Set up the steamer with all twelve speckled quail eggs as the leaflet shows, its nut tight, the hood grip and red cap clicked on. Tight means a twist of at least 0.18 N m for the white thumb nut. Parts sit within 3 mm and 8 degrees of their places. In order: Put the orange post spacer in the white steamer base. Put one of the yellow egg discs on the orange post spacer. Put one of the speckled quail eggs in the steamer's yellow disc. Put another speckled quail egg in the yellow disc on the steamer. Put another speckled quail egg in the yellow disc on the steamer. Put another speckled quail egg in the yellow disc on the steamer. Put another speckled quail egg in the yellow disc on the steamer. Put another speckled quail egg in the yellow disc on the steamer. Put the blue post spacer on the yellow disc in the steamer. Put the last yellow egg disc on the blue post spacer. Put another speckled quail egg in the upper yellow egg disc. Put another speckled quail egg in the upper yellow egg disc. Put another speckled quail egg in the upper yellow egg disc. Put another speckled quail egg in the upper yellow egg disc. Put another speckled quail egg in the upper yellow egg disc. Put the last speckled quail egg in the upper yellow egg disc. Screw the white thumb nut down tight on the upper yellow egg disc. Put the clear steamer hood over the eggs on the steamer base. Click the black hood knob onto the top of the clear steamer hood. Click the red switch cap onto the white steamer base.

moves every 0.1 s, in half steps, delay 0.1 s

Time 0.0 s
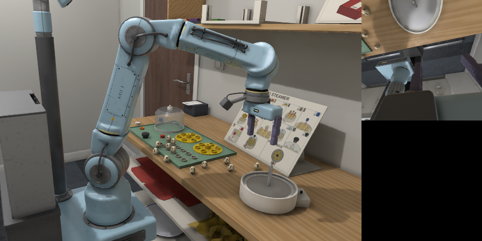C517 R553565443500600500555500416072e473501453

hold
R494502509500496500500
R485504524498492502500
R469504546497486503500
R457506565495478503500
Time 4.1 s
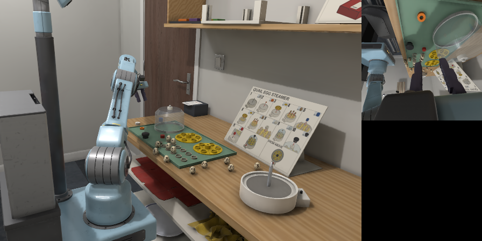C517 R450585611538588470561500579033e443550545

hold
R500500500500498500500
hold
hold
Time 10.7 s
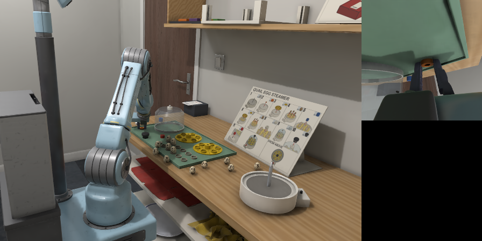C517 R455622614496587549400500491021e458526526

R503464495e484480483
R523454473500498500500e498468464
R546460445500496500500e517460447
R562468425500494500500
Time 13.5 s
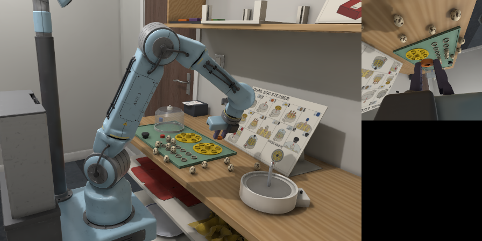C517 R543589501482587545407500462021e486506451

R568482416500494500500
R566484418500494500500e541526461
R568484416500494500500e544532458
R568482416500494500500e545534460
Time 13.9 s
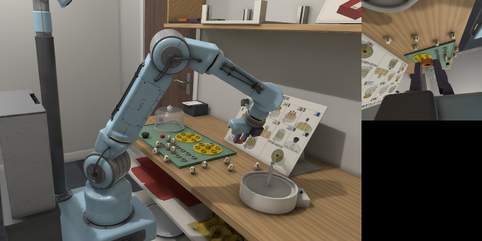C517 R558585483479587544409500458021e494511443

R568482416500494498500
R564486419500494498500
R558494428500494500500
R541512452
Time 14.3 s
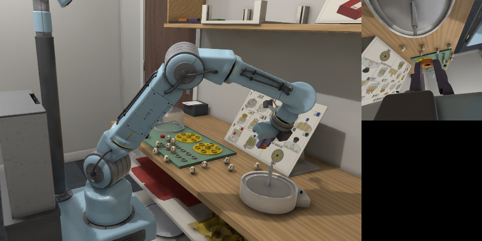C517 R572581464478587543411500454021e504519435

R518526478500498500500
R503520495
hold
hold
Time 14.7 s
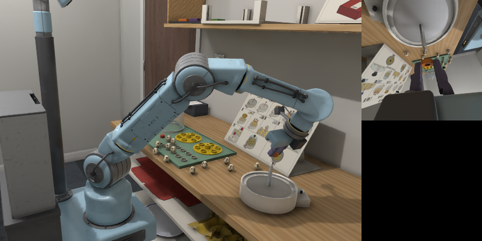C517 R577585457477587543412500452021e510524432

hold
R499510504
R497520507500502500500
R495524507
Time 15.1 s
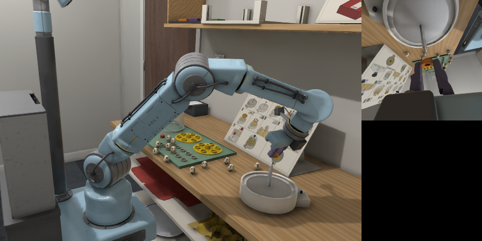C517 R577586458477587543412500452021e510524432

R497524505
R498524502
R500524502
R500520500
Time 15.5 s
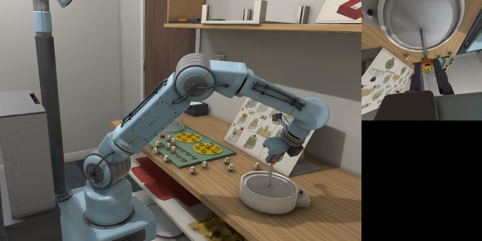C517 R577592459477587543412500453021e511524432

R500518500
R500510500
hold
hold
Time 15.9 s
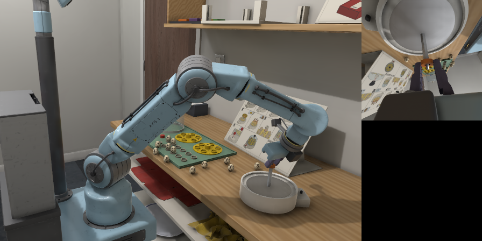C517 R577595459477587543412500453021e511525431

hold
R500516500e504506491
R500532500e508512490
R500546500e512514491
R500552500e515516493
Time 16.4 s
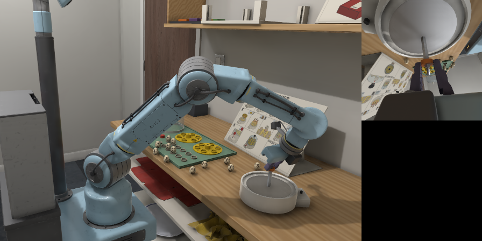C517 R577598459477587543412500452021e512526430

R500552500e515516495
R500544500e513514495
R500530500e509510496
R500520500500500500510e505508497
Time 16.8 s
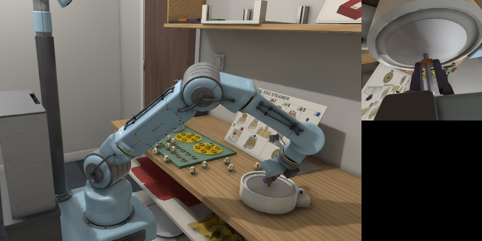C517 R577609458477587543412500452021e515530429

R500510500500500500505
hold
R500500500
R500500500500500500505
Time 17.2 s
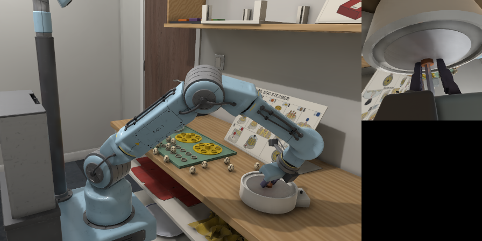C517 R577611459477587543412500452026e516531428

R502500502
R505500503
hold
hold
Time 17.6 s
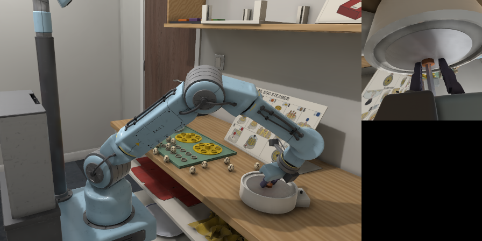C517 R577611459477587543412500452031e516531429

hold
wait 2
R500484500
R500462502
R496438509
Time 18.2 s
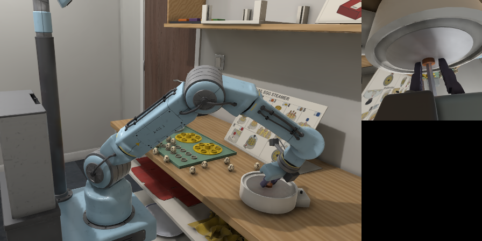C517 R577610459477587543412500452031e516531429

R488426521498498500500
R475434546495486497500
R462456570492472493500
R456484581492466493500e482476539
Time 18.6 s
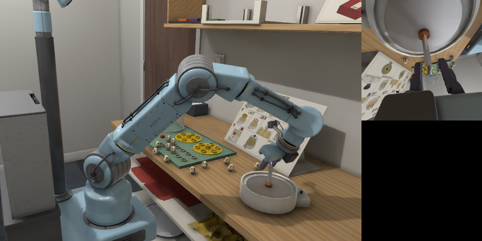C517 R574596464476588540414500449031e511524434

R451504586492466493500
R451516588492466493500
R452514590492466493500
R451514588492468493500
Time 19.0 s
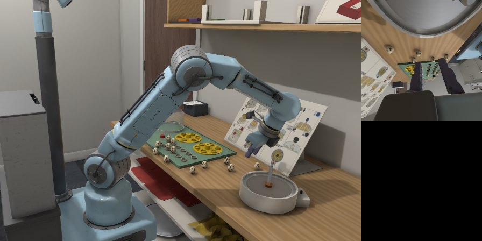C517 R565595483472592529430501429031e507519443

R453514586494468493500
R453514586496468491500e498496539
R454516590496468491503
R453514588496470491500
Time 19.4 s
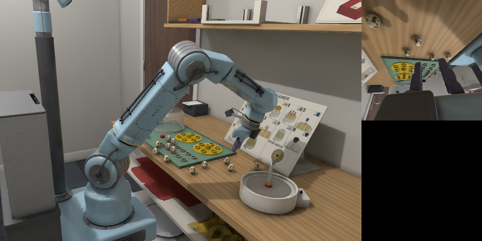C517 R554599502472594517450501414031e506517453

R455512587496468491500
R452514590496468491500
R454516590498468490500
R455514587498468490500e505510550
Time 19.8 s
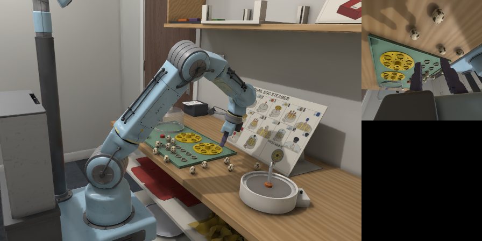C517 R545602521475597508472500404034e506518465

R455514587500468490500
R454514590500468490500
R454514590500468490500
R456514589500468490500
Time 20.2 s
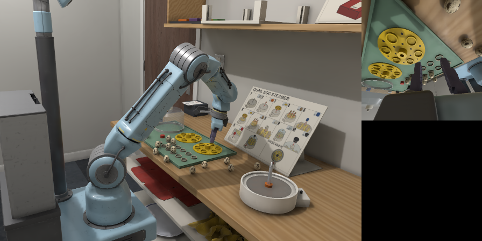C517 R535605541482598501496500400034e507520477

R456514589500468490500
R456514589502470491500e499526564
R454514590504470491500e499528562
R456514589504468491500
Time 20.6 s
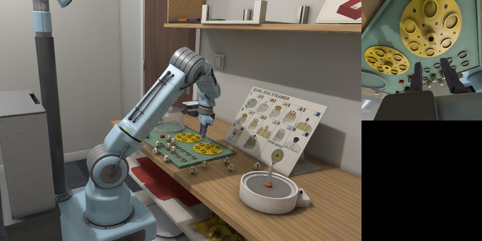C517 R525608561489599498520500402034e506525491

R452514592504468491500
R457514587504470491500
R461512578504472491500
R470510560505478493500
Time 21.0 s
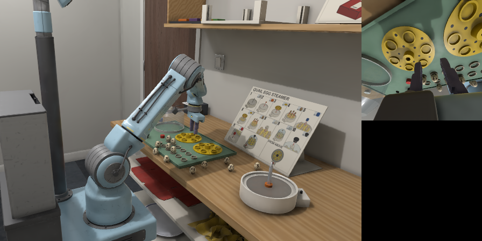C517 R515611582497600499545500411034e502533509

R482508539503486495500
R492502518
hold
R500500500
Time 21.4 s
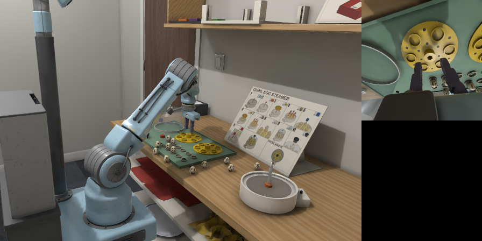C517 R511613589500600500553500415034e501535513

hold
R500502500
R499514496500496500500
R501528494500494500500
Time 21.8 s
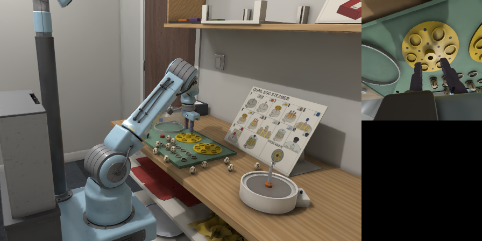C517 R511613589500600500553500415034e501535513

R501534496e515514501
R501528496500500500492
R503516495
R503504495
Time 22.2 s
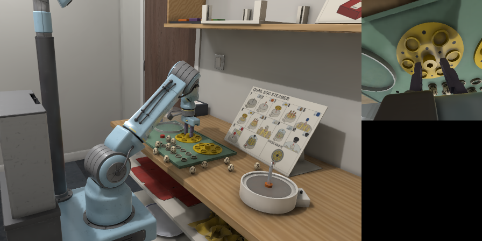C517 R511619588500600500554500416031e503537514

R503500495
hold
hold
R500500500500500500491
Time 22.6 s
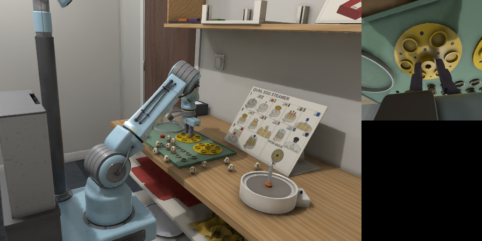C517 R512620588500600500554500416026e503537513

hold
hold
hold
R500500500500500500492
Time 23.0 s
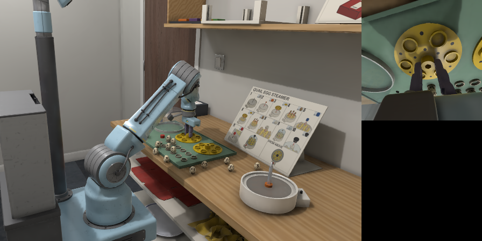C517 R512620588500600500554500416023e503537513

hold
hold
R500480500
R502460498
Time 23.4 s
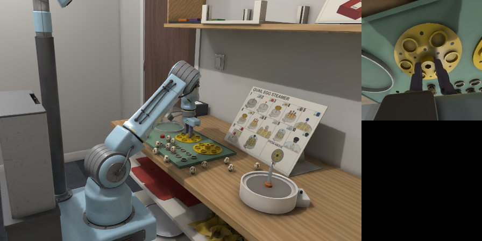C517 R512619587500600500554500416023e503537513

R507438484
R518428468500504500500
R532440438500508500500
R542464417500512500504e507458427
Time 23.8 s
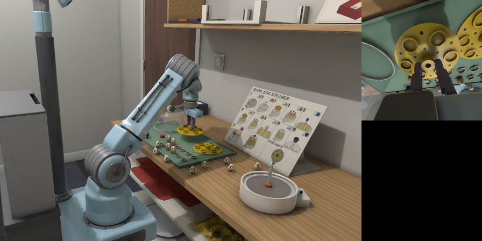C517 R516605580500600500552500415024e501528504

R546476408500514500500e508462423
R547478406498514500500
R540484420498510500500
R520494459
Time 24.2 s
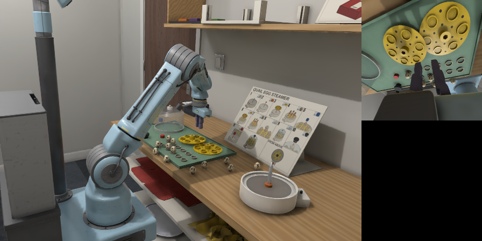C517 R524600562500600500544500410018e501522491

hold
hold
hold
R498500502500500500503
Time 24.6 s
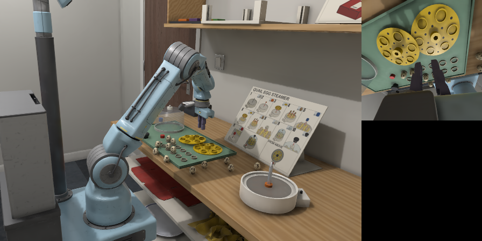C517 R526600559500600500543500410018e501520488

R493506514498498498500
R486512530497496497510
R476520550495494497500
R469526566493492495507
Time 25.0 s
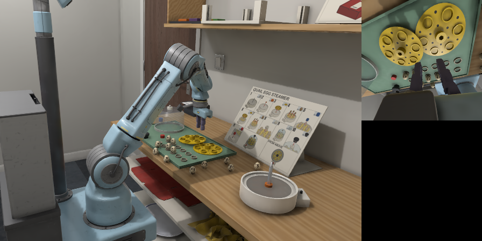C517 R523602564502600498545498411029e501521491

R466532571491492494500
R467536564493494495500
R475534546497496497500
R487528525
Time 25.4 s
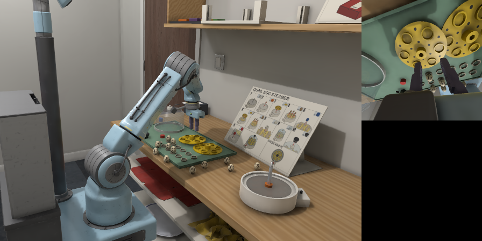C517 R517609578505600493549491414034e500529506

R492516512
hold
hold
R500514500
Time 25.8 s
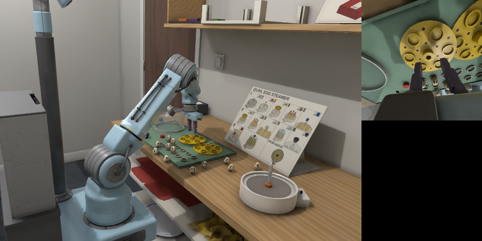C517 R515612580506600493550491414034e499531510

R500528500502500500500e515512501
R502532500
R503526495500500500492
R503514495
